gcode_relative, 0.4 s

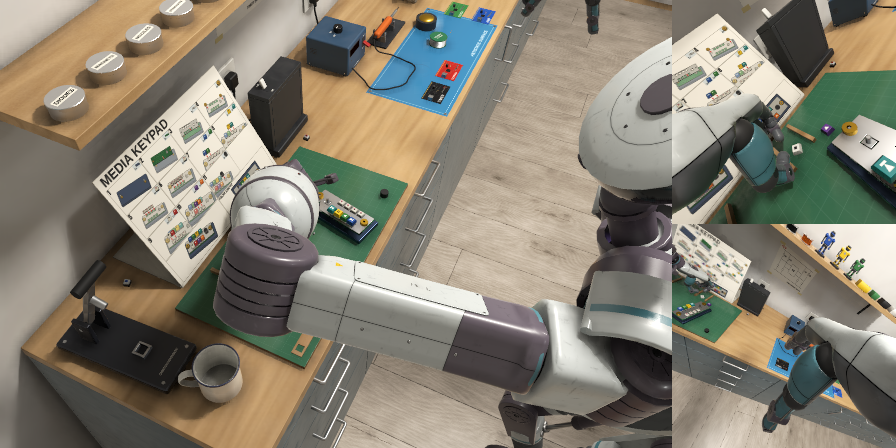R 327 -561 405, 0 0 -100, 100 -9 0, 119, tips 21 -14 152, 30 130 154, 6 130 155. L 791 -88 34, 8 -5 -100, -86 50 -9, 9, tips 24 -37 133, 26 -79 135, 8 -54 92. Camera 262 696 1097, 27 -58 -77, -90 -43 1

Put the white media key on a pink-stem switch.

T1 G91 G1 X-0.1 Y0.0 Z0.0
T2 G91 G1 X-7.4 Y-12.1 Z-16.2 A0.0 B0.0 C0.0 S9.6
